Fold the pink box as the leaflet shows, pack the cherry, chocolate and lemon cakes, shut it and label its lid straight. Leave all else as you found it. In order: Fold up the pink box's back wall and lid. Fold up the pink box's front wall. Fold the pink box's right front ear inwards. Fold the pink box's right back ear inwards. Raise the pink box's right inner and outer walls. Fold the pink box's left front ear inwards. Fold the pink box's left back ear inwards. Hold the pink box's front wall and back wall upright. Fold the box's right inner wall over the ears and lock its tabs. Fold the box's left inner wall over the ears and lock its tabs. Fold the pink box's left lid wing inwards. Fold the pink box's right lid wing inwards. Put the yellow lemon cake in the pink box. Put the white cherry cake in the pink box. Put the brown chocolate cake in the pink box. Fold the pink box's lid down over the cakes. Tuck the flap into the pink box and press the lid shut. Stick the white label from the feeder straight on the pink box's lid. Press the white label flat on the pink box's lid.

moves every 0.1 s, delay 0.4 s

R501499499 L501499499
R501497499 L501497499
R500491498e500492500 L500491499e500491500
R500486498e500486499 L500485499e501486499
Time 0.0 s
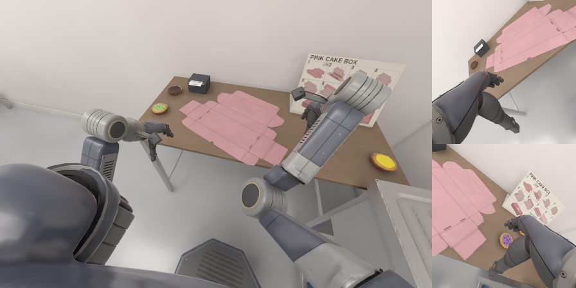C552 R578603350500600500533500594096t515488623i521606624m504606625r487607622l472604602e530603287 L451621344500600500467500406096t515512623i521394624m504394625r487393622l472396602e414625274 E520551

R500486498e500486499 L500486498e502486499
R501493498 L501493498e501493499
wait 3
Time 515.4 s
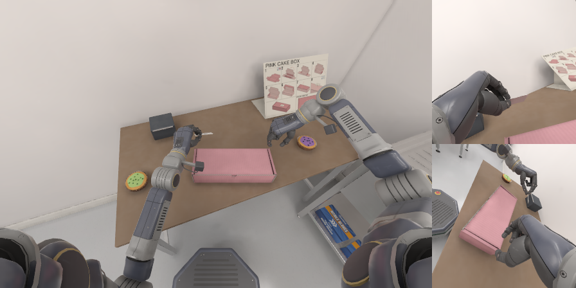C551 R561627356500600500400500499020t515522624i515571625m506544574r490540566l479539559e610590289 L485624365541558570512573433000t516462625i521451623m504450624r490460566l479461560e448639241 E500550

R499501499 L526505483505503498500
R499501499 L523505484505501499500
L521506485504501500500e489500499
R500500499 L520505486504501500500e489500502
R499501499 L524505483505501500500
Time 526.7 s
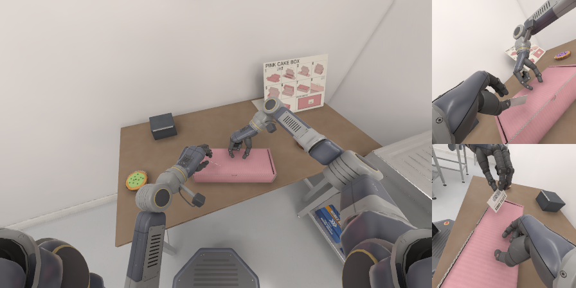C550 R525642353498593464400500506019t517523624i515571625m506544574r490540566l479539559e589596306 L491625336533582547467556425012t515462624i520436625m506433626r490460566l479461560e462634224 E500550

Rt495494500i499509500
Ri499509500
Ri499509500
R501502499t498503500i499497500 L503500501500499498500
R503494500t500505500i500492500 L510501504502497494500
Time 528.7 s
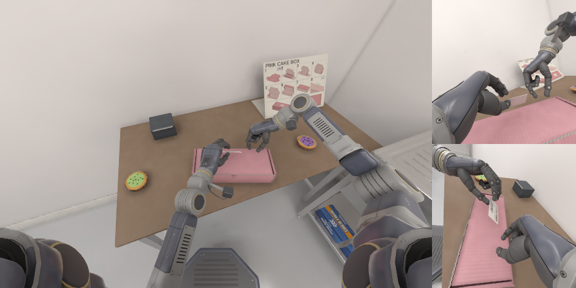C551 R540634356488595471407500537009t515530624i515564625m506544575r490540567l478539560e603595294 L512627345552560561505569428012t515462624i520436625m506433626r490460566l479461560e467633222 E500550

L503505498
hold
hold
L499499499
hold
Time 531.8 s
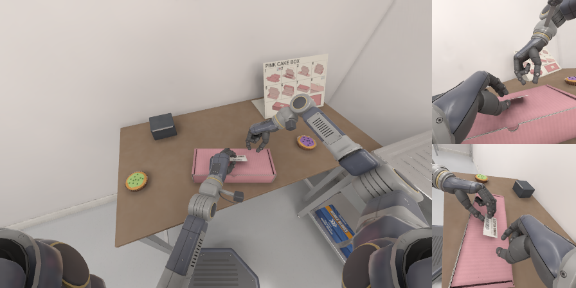C551 R540634356488595471407500537009t515530624i515564625m506544575r490540567l478539560e602595294 L519638344551565557508562422012t515462624i520436625m506433626r490460566l479461560e469631221 E500550

R471500490493506503500e494505502
R474501491493506503500e495504502 L498500500
R484504491495504503500 L499501499
R493507492
R498508495 L500500499499500500500
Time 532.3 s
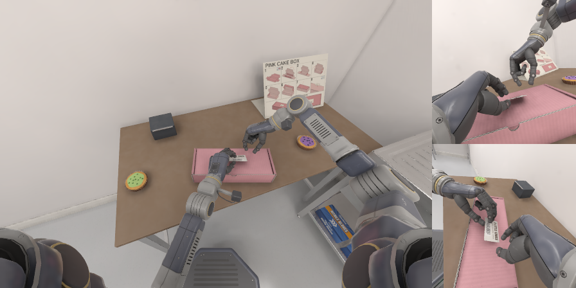C551 R535634354485593467409500541009t515530624i515564625m506544575r490540567l478539560e601597295 L518638344553565554504562421012t515462624i520436625m506433626r490460566l479461560e464634224 E500550

R499507496
R499506497 L498500499
R499505497 L499501499
R499505497
R499504497 L499500499
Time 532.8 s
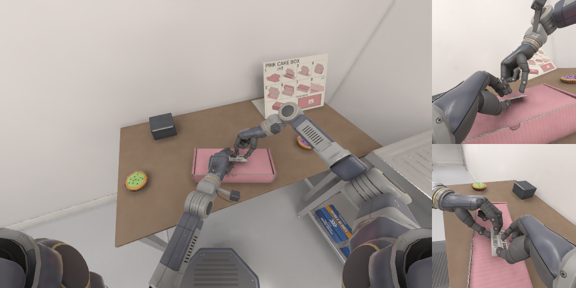C551 R527637350480590461411500546009t515530624i515564625m506544575r490540567l478539560e600600294 L518639344554566553504561421012t515462624i520436625m506433626r490460566l479461560e463634225 E500550

R500502498 L499500499
hold
hold
hold
R499500499 L499500499
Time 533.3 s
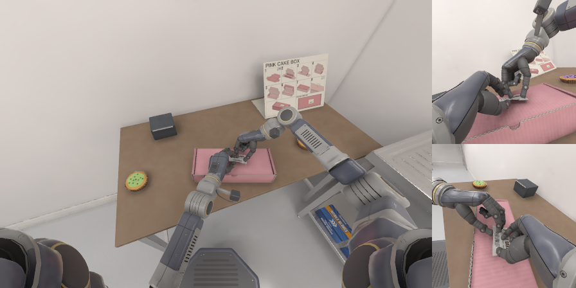C551 R527640349480590461411500546009t515530624i515564625m506544575r490540567l478539560e600602292 L518639344553566553504561421012t515462624i520436625m506433626r490460566l479461560e463634225 E500550

L499501498500499500500
R499501498 L499501497
R499501498 L500500497500499500500
hold
hold
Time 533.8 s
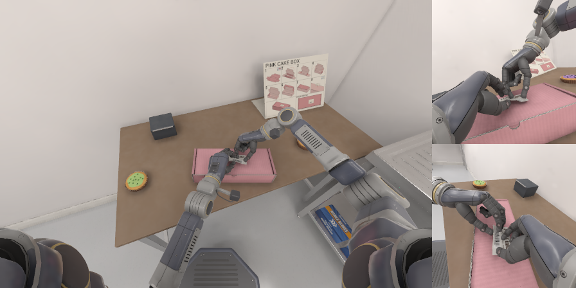C551 R528641349480590461411500546009t515530624i515564625m506544575r490540567l478539560e600602292 L518640344553566553504561421012t515462624i520436625m506433626r490460566l479461560e463634225 E500550

hold
hold
R499501499
R499502499
R500503499i499501500
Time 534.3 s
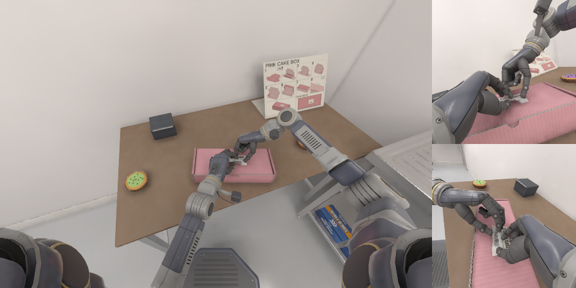C551 R527641349480590461411500546009t515530624i515564625m506544575r490540567l478539560e600602292 L519640343553566554505561421012t515462624i520436625m506433626r490460566l479461560e465633223 E500550

R500504499
hold
R499504499i499502501
Rt499499500
hold
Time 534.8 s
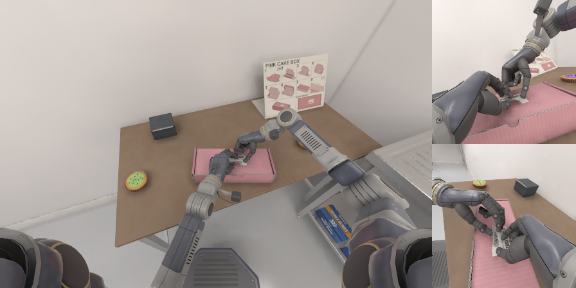C551 R527641349479590462411499546009t515530624i515563625m506544575r490540567l478539560e600603292 L519640343553566554505561421012t515462625i520436625m506433626r490460566l479461560e465633223 E500550

Ri499503501
hold
Ri499504500
Ri499505500
Rt498500500
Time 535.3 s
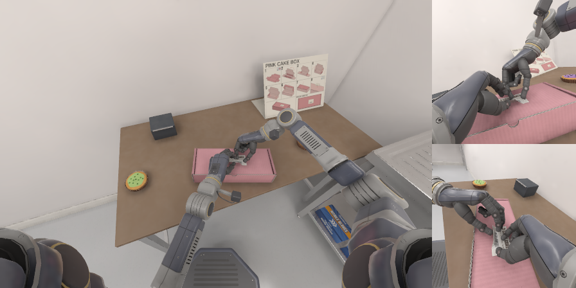C550 R527642349479590462411499546009t516529624i515563625m506544575r490540567l478539560e599603292 L519640343553566554505561421012t515462624i520436625m506433626r490460566l479461560e465633223 E500550

L499497499
Rt498499500i499504501 L499494499
L499493498
Ri499504501 L499494498i500498500m499500500
L499496499
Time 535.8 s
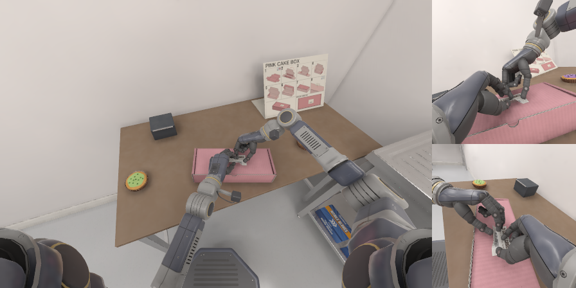C551 R527642349479590462411499546009t516530624i515564625m506544575r490540567l478539560e599603292 L519640343553566554505561421012t515462624i520436625m506433626r490460566l479461560e465633223 E500550

Ri499505501 Li500498500
Rt497499500 L499499499i500498500m499499499
hold
R499502499i499505502 L497498498m499499500
R498497498500498499500t497499501 L487489493
